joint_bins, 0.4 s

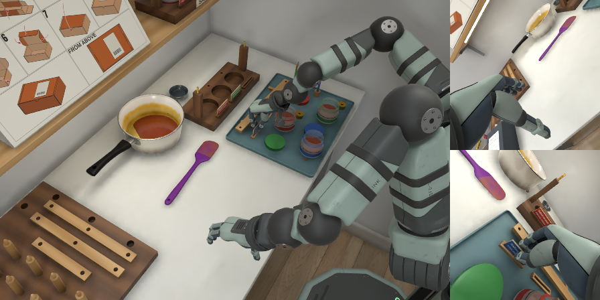R joints 113 26 56 95 51 16 -23, 584 -136 33, -2 -1 -100, 100 2 -2, 0, tips 12 33 105, 20 45 105, 5 44 106, -8 34 52. L joints 157 -15 -56 135 -53 -3 -24, 401 327 171, 1 1 -100, -100 1 -1, 81, tips 13 10 103, 18 -89 104, 3 -90 105, -11 -90 102. Torso joints 697. Base. Camera 222 718 971, 32 -57 -76, -85 -52 3

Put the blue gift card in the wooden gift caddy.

148 131 130 119 138 105 118 0 128 128 128 128 128 128 128 128 128 128 128 126 128 128 128 128 128 128 128 255 128 128 128 128 128 128 128 128 128 128 128 128 128 128 128 128
